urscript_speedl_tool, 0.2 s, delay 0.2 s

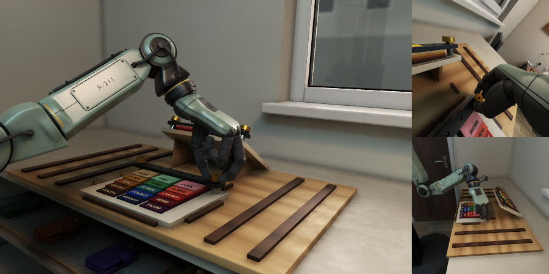R 25 207 662, 0 100 1, 96 0 -28, 17, tips 18 38 148, 31 74 150, 8 74 148, -13 52 68. Camera 277, 0 20 98, 100 -3 0

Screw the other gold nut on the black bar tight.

speedl(in_tool([0.000, 0.002, 0.000, 0.01, 0.01, 0.54]), a=5)
rq_move(213)
set_thumb([-0.002, -0.012, 0.002])
set_index([0.000, 0.005, 0.000])
set_middle([0.000, 0.006, 0.003])
set_ring([0.000, 0.000, 0.000])
